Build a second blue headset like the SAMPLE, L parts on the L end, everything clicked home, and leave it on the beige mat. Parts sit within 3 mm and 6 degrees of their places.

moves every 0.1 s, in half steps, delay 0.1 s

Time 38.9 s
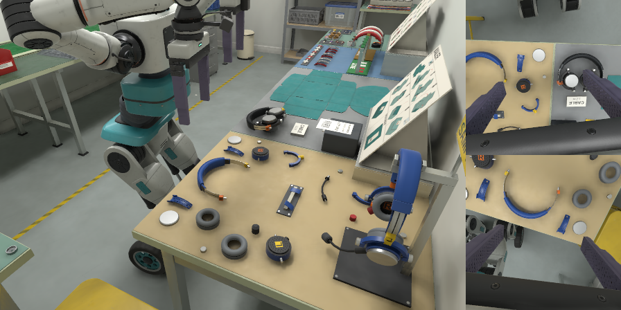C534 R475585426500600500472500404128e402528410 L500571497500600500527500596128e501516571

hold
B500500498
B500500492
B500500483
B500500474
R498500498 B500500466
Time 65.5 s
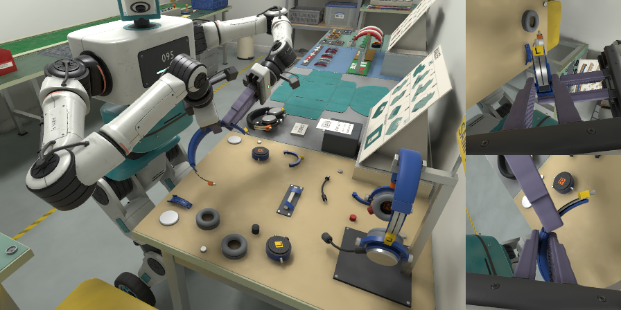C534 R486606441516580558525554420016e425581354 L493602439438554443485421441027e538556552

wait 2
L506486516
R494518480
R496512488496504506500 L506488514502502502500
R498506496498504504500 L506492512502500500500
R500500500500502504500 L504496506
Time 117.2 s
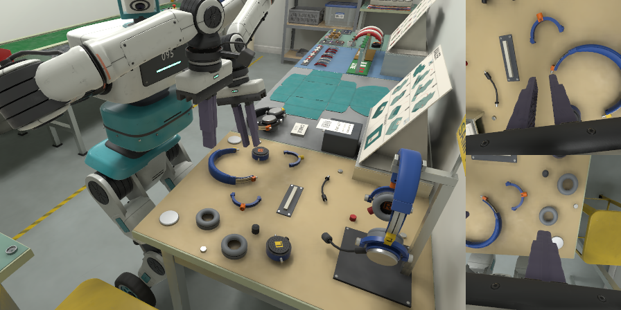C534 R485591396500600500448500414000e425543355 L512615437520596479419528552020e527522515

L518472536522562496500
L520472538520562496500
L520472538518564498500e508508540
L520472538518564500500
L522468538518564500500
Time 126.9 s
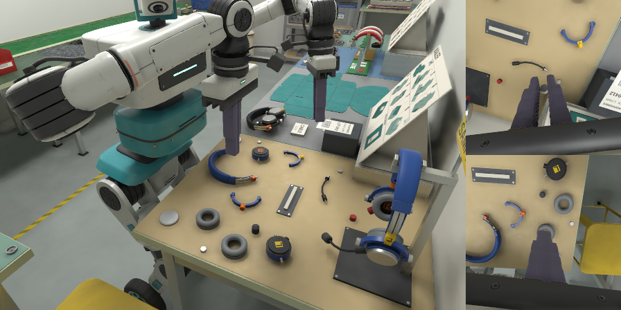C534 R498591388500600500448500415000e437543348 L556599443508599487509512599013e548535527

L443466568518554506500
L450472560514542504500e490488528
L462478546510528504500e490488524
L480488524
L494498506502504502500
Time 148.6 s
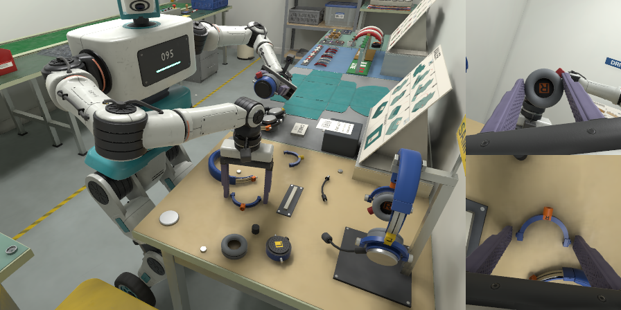C534 R507647414499600501403499524101e450565366 L523577452473466410421455541060e521575581

R500500500500500500460
hold
R500500500500500500490
R500500500500500500490
R500500500500500500490
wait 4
R502468504506502496500
R504434510514506492500
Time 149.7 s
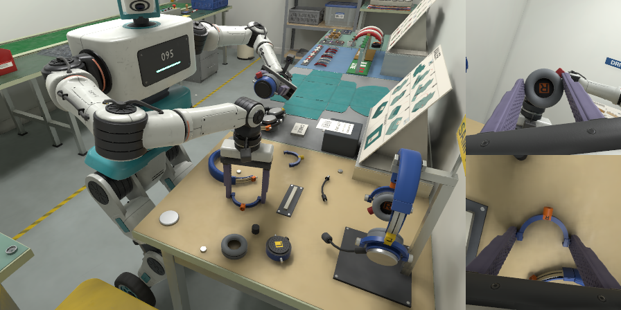C534 R507647414499600501403499524087e450565366 L523577452473466410421454541060e521575581

R506416520532512486500 L498498500
R508412528548516480500
R510416530556518478500
R508426530558520480500
R510432530560518482500e422528469
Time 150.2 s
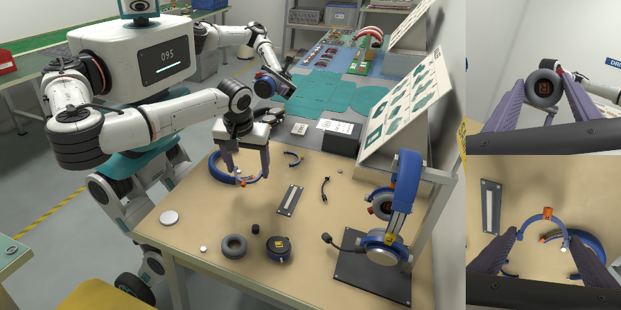C534 R508626420516593532407504536087e435564356 L522576452473466410421454541060e521575581

R510432530560516482500e426538477
R510434528560516484500e436544485
R508436528562514485500
R510434528564512487500
R510430530564510487500
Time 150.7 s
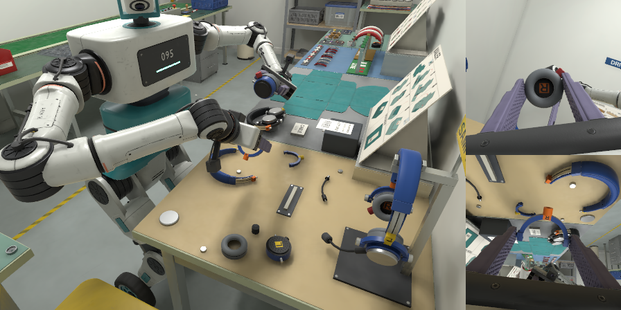C534 R511607428538558572414493550087e416574351 L522577452473466410421454541060e521575581

R512428532562508487500
R514424536562504489500
R518418546558502492500
R522420554548502492500
R522446554528500494500
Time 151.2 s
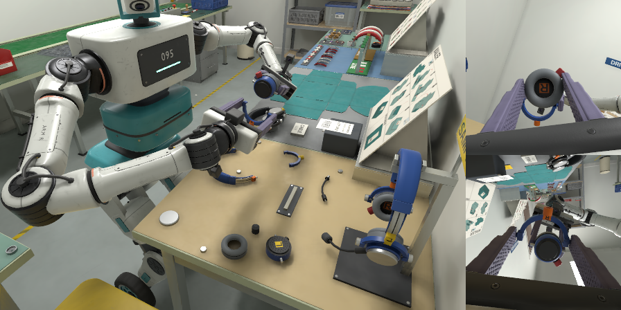C534 R515586437546506588416473546087e413591354 L523576451473466410421454541060e521575581

R520476546510500498500
R512492526
R502498510
hold
hold
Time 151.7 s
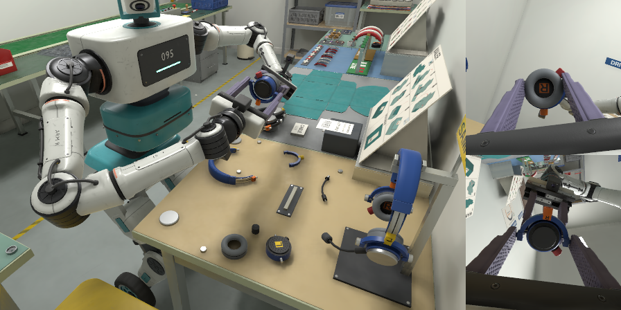C534 R519578447547493588415469543087e420596358 L523576452473466410421454541060e521575581

hold
hold
R500502500502502500500
R502502502504502500500
R504500506
R506500510502500500500
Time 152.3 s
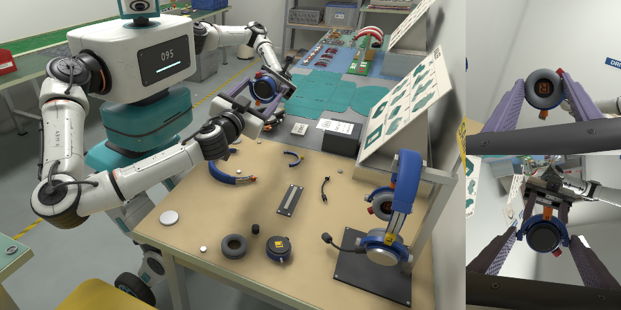C534 R519579447547492588415468543087e419597358 L522576452473466410421454541060e521575581

R506500512
R506500512
R504498514 L496500494500502500500
R504498516 L490498488
R502498524500498500500 L482498482500504500500
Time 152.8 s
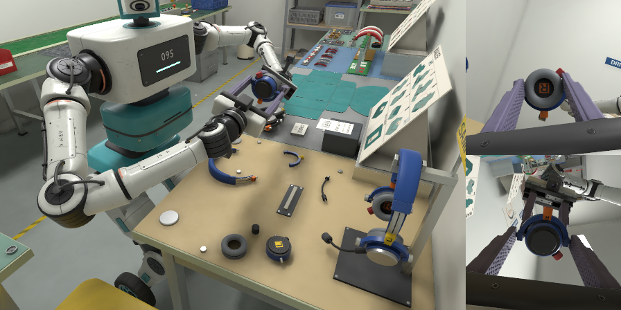C534 R521579449548492587416468543087e421597359 L523577452473466410421454541060e521575581

R502498532 L476500478
R504498534 L476498476
L476498476502506498500
hold
R504496530500496498500
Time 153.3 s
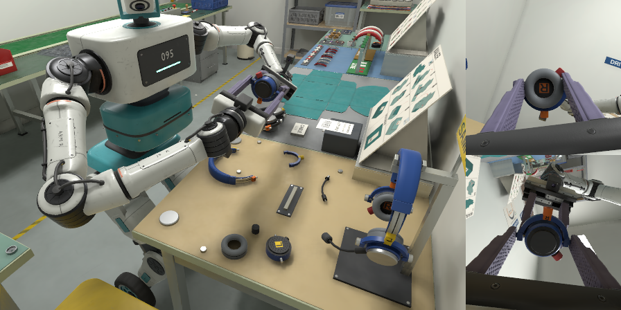C534 R521579450548492587416468543087e421597359 L522577451472467410421455541060e521575581

L476498476500504500500
hold
hold
R504498524 L484498484500504500500
R504498516 L492498492500502502500
R504498508500500500500 L498498496500500502500
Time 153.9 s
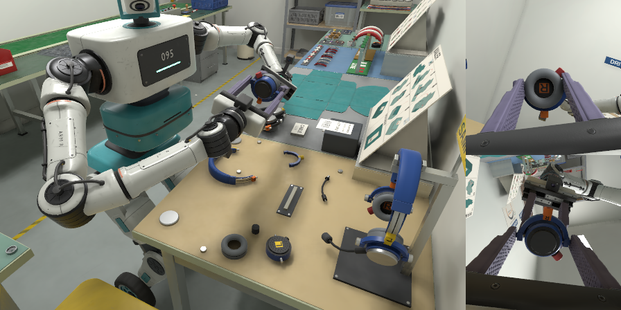C534 R520579450548492588416468543087e421597359 L522577451473466410421455541060e521575580

R502498502500500498510 L500498498
R500500500 L500498498
hold
hold
R500500500500500500500
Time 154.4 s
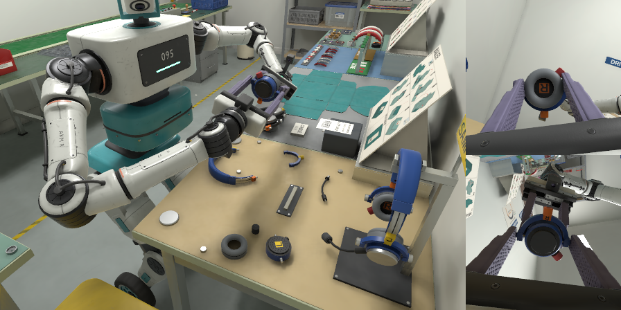C534 R521579450548492588416468543087e422598359 L523577451473466410421455541060e521575581

hold
R498500494
R486504472
R472512448498500502460e454492484
R459526426490496514460e444460470
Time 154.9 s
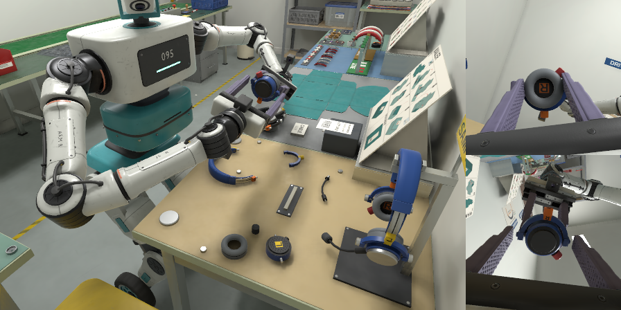C534 R520579447548492587416468543097e419598358 L523577451473466410421454541060e521575581

R455538414480492530460e448438466 L498502496
R457546414472492542500e460426470 L494520474508508502500
R459552420468494548460e474422476 L488542446522518506500
R463552424466498550468 L483560426536526508500
R467548430464500550500 L479568416548532510500e557478416
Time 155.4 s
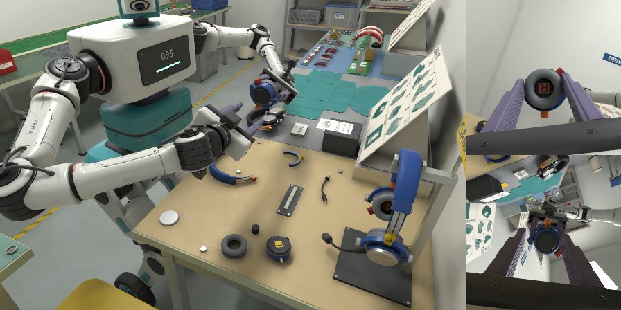C534 R508590426541522588425453547057e407582351 L521581445467472410425450543060e525577575

R469546434462502550500 L479568416556532510500e559454400
R469546436462504548500 L479564422560530510500e551442392
R470546440460508546500e512476498 L481562428562526509500e541430380
R472544440458510546500e528458502 L481560430562522507500e521456430
R472544440458512544500 L481558428564520505500e511428352
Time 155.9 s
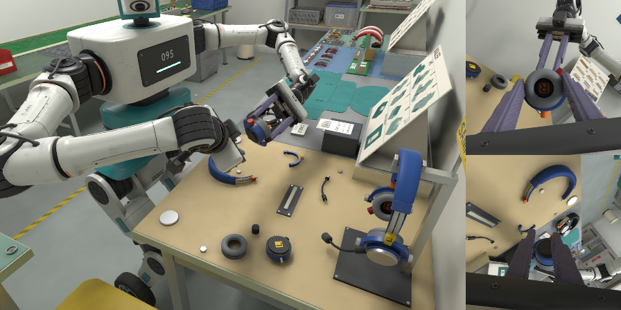C534 R499603407524566571453444568027e409569349 L515599423442513420443424530060e540565546

R472544440456514542500 L483562424564518505500
R467550436456516540500 L483566416564514499500
R467550434454516536500 L479570418560510498500
R467554432452516534500 L481556430544506496500
R465558428452518532500 L484542446526502496500e463534410
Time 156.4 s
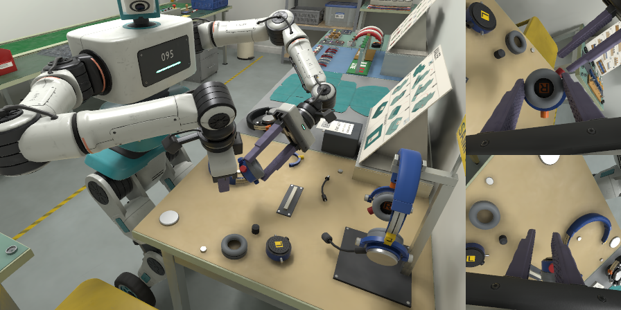C534 R490617388496595531486468594027e420558351 L510618400430554453446417486060e532554494

R463562428454518526500 L492522470512500500500e480528458
R463564432460514520500
R470558450476508512500
R480546468
R490526484498500502500 L500500500
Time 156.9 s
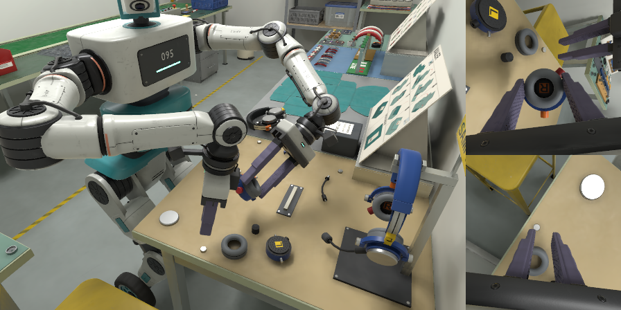C534 R481632372480598501501499600027e423559352 L508623395430558458445419479060e530558489

hold
hold
hold
R496528502500500498500
R492554502
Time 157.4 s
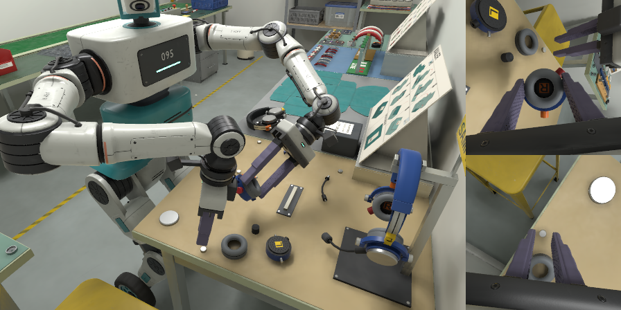C534 R480636369479598500502500600027e422561351 L508623395430558458445419479060e530558489

R490552500500500498500
R494536500
R496518500
hold
hold
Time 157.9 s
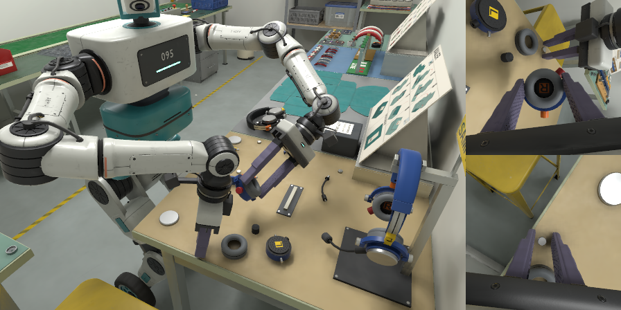C534 R478647370480598500502500600027e421565351 L508623395430558458445419479060e530558489

R500500500500500500473
hold
hold
hold
hold
hold
